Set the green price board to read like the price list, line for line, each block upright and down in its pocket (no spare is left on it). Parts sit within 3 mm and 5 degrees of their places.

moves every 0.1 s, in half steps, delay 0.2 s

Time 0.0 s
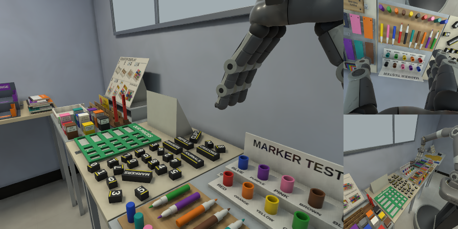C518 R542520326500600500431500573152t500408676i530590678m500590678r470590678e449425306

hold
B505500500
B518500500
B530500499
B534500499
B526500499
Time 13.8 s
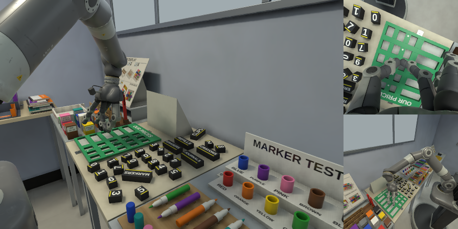C518 R426575453488596473409500541000t500487676i530611668m500507678r470611668e443473383

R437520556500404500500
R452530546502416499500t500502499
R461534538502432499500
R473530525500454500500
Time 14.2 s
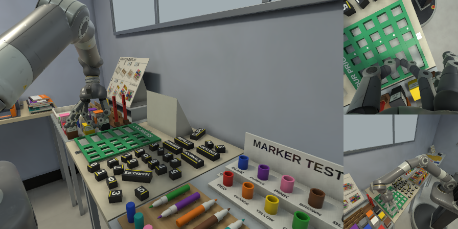C518 R411579466509595472405500469000t500487676i530611668m500507678r470611668e429483396

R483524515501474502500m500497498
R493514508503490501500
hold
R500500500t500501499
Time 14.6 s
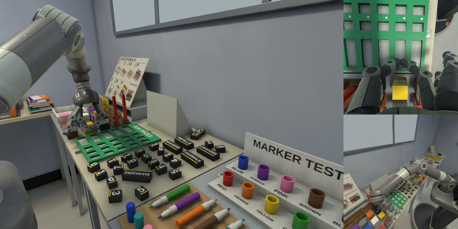C518 R406585471517595476419499441000t500487676i530611668m500507678r470611668e424487400

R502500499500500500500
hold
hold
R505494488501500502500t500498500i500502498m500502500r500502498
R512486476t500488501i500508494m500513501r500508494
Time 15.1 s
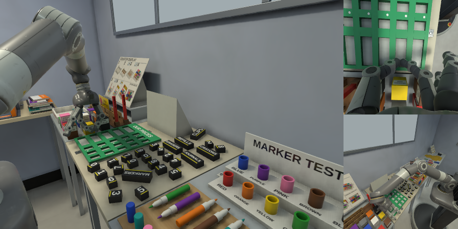C518 R406585472517596476419500441000t500487675i530611668m500507678r470611668e424487400

R524488456504502503500t500481501i500513490m500522501r500513490e545460465
R534494435505502504500t500482500m500521500
R546498415506502508500i500507494r500507494
R551498403506504508500t500495500
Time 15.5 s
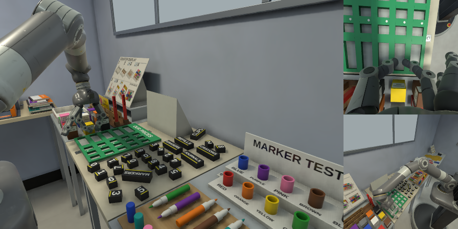C518 R410584464516596478419500442023t500475676i530620661m500522679r470620661e433479392

R553498398505504509500t500498500m500502500
R555498397505504509500
R555498397505504509500t500501500m500499500
R555498397505504509500
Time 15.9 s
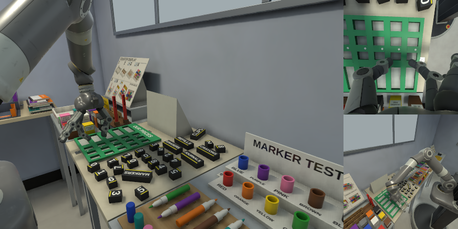C518 R421583443510598483418498443040t500467676i530624657m500531678r470624657e445464373

R555500397505502509500
R555500397505502509500e516458401
R552498401505504509500
R550498406504504507500e484462413
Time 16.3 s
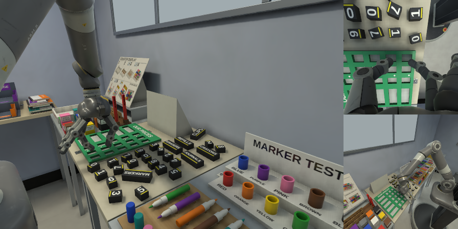C518 R433583420503599488416496445039t500468676i530624657m500530678r470624657e450452351

R547500412505502506500e475466423
R543500419505502506500
R543500421503502505500
R537500429503502505500
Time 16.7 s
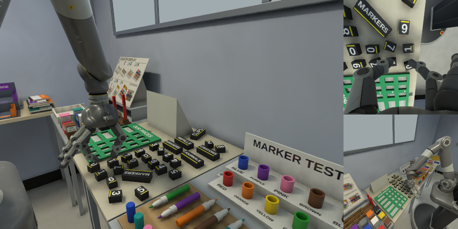C518 R443583400498600493416494447038t500468676i530624657m500530678r470624657e446445332

R532502440503502505500
R522510459502502504500
R513516477
R504512491
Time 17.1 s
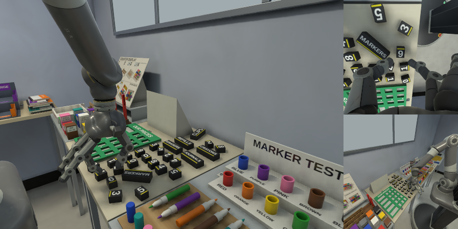C518 R451584385494600496415493448038t500468676i530624657m500530678r470624657e442442323

hold
hold
hold
R502514499t500504500m500496500
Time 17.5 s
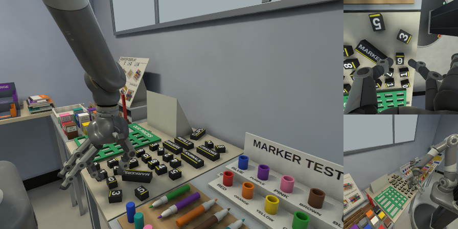C518 R452586383493600496415492448038t500468676i530624657m500530678r470624657e443442323

R502528499t500505500m500495500
R502526499t500505500
R500518500t500505500m500495500
Rt500505500m500495500
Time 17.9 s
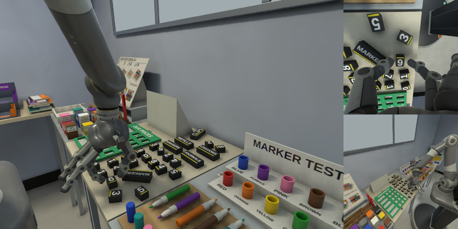C518 R452590383493600496415492448032t500471676i530624657m500526678r470624657e447444325

R500502500t500505500m500495500
Rt500505500m500495500
R500498500t500501499i500500501m500497499r500500501
R500486500t500504498i500496504m500493497r500496504
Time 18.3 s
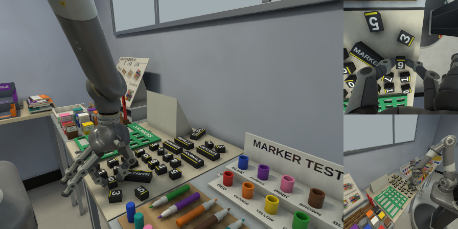C518 R452591383493600496415492448023t500476676i530624657m500522678r470624657e448445325

R499472503t500505498i500493506m500491496r500493506
R500458513500506500500t500506498i500493506m500491497r500493506
R501456531500516500500i500492506r500492506
R502466555500528500500i500492506r500492506
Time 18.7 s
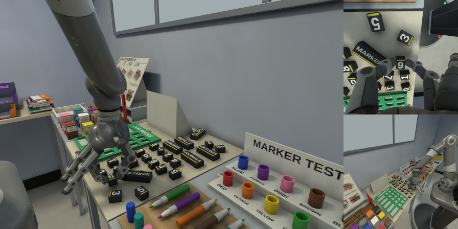C518 R452587384494600496415492449022t500476676i530620661m500521677r470620661e443443323

R502482578501538502500i500492506r500492506
R503494597501546502500i500492505r500492505
R503498609500552500500i500492505r500492505
R501500614500554500500i500492505r500492505
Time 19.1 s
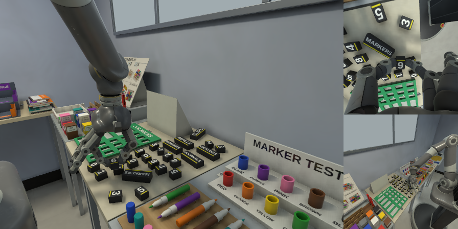C518 R453581398492600498405492471021t500476676i530611668m500521678r470611668e447445330

R502500616500554500500i500492505r500492505
R504500615502556499500
R502500616502556499500
R500500617502556499500
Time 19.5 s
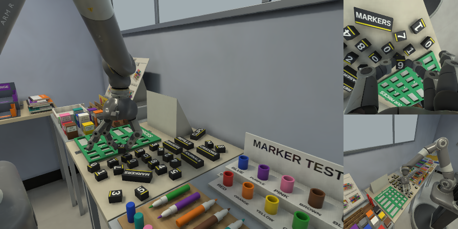C518 R453581423492600500401492512021t500476676i530601674m500521678r470601674e454453347

R503500618502556499500
R503498618502556499500
R503500614502556499500
R503512597504548498500
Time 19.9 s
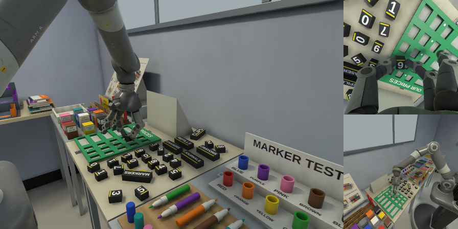C518 R454581450493600503416492553021t500476676i530599675m500521678r470599675e453462365

R502522578504536498500
R502526551502524499500
R501524529502514499500
R502514512
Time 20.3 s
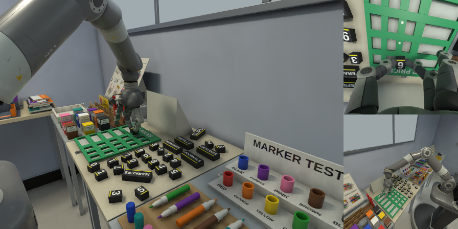C518 R454584470495600505438493578021t500476676i530599675m500521678r470599675e451472378

hold
R502498499502500499500
hold
R499500498
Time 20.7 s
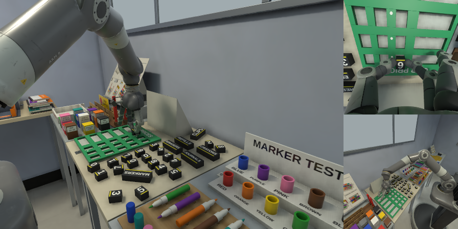C518 R454587472495600506441493581021t500476676i530599675m500521678r470599675e451474380

R499502498
R499502498
R501504497
R502506499
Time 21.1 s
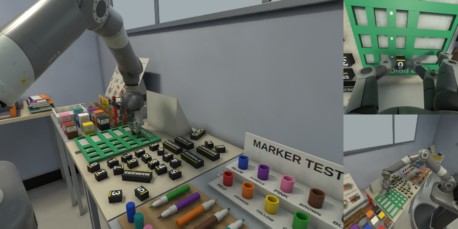C518 R454587472496600506441492581021t500476676i530599675m500521678r470599675e451474380

R500508500
R500508500
R499506498
R500502500
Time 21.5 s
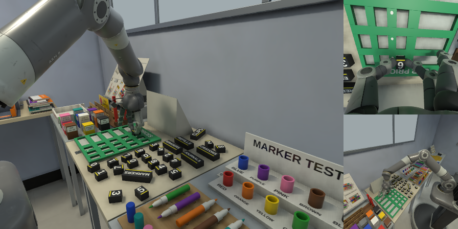C518 R454588472495600506441492581021t500476676i530599675m500521678r470599675e451474380

hold
hold
Rt500505499m500494498
R500502500t500502499m500498499
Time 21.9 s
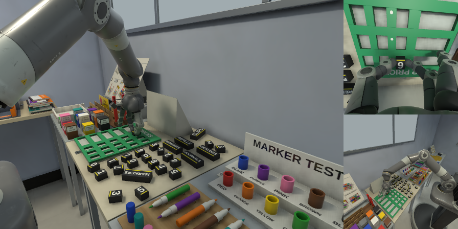C518 R454589472496600506441492581021t500476676i530599675m500521678r470599675e451474380

Rt500499500m500501500
R500500500t500498500m500502500
R499494498t500496500m500503500
R501488497t500495500m500504500
R501474493t500494500i500511493m500506500r500511493
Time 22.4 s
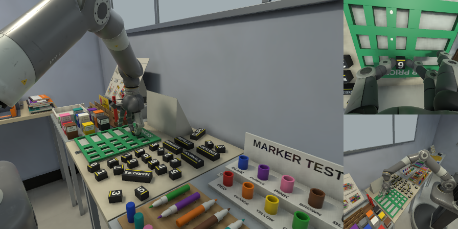C518 R454589472496600506441493581026t500474676i530599675m500524678r470599675e451474380

R503466480t500495500i500514491r500514491
R506474452i500515490r500515490
R511492422i500515489r500515489
R516500401500502500500i500512491r500512491
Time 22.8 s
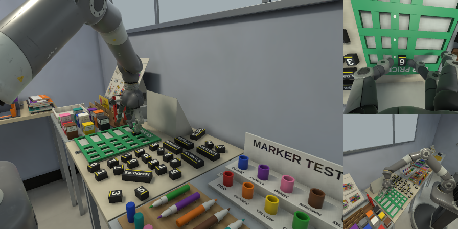C518 R455583466496600506441492581037t500469676i530612667m500529678r470612667e451468375

R516500388i500509493r500509493
R515498382498502501500
R517498381498502501500
R518500383498502501500
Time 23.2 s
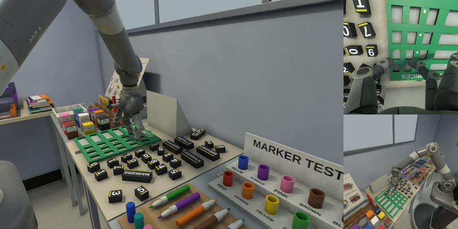C518 R458583442496600507442492581038t500468676i530624657m500530678r470624657e450456358

R515500386498502501500
R513500403
R510502425
R509510452
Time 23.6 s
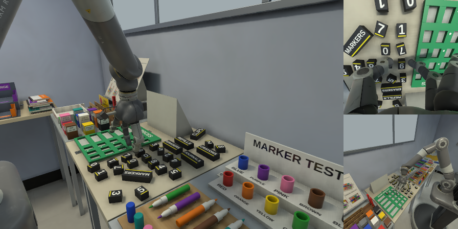C518 R461583418496600507443492582038t500468676i530624657m500530678r470624657e446447343

R505518475498502501500
R502514490
hold
hold
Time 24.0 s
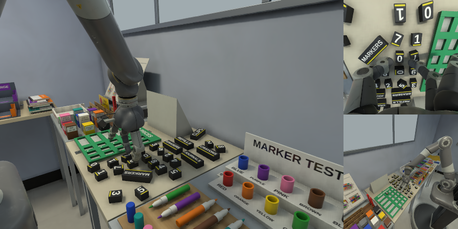C518 R463586411495600507444492583038t500468676i530624657m500530678r470624657e445446340

hold
R502514499t500504500m500496500
R501526497
R501526497t500504500m500496500
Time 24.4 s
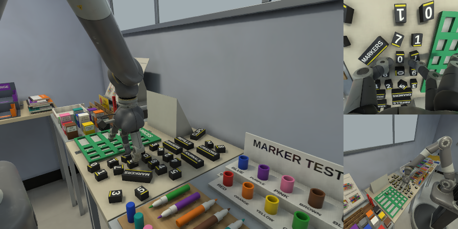C518 R463587411496600506444492583037t500469676i530624657m500529678r470624657e446447341

R499518498t500504500m500496500
R500508500t500504500m500496500
Rt500504500m500496500
R500500500500498500500t500504500m500496500
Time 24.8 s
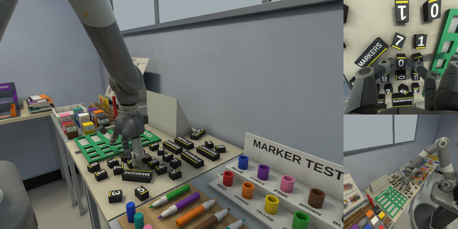C518 R463591410496600506444492583027t500474676i530624657m500524678r470624657e448448343

R500498500t500504500m500496500
R500486500t500501500m500497499
R501470502t500503498i500497502m500493497r500497502
R502458512t500504498i500492507m500491497r500492507
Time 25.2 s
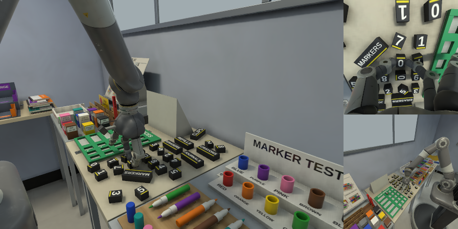C518 R463590410495600506443492582023t500476676i530624657m500522678r470624657e448448342

R503456528t500506498i500490508m500491497r500490508
R505470549i500492506m500492498r500492506
R511486569i500493505r500493505e527522531
R514496587500498500500i500493505r500493505
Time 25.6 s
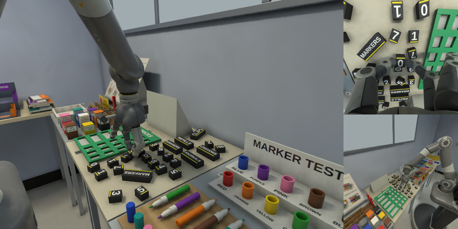C518 R463581417496600507443492582021t500476675i530614666m500521678r470613666e445447341

R514500601i500493504r500494504
R514500605500498500500
R514502601
R513512586502498499500i500495502r500499501
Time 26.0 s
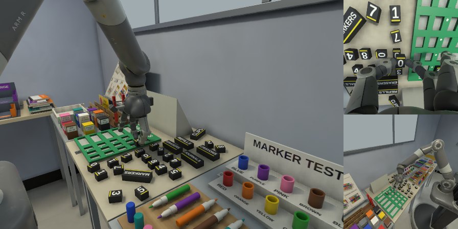C518 R466581438495600506442493581021t500476675i530605672m500521678r470606671e453456354

R507520566i500494503r500498501
R504524543i500493503r500499500
R503522523i500494503r500501499
R503512510i500495502r500498501
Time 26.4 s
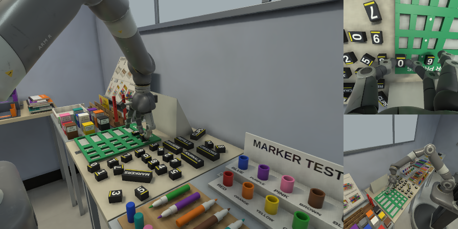C518 R468585453495600505442493581021t500476675i530599674m500521678r470604673e457465366

Rm500491497r500496502
hold
hold
R501502497503498501500r500497501
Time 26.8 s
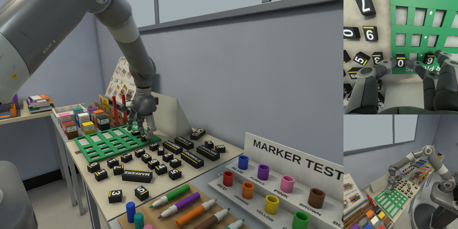C518 R469587454495600506442492581021t500476675i530594676m500521678r470601674e457467367

hold
R499504498r500497501
R499506498r500496502
R500510500
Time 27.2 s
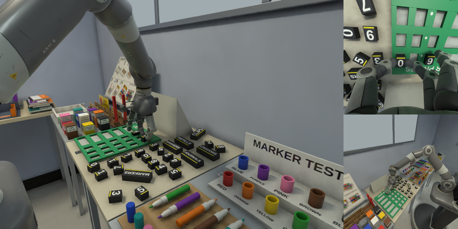C518 R469587454495600507441491580021t500476675i530594676m500521678r470598675e458466366

R502508499
hold
hold
R500500500
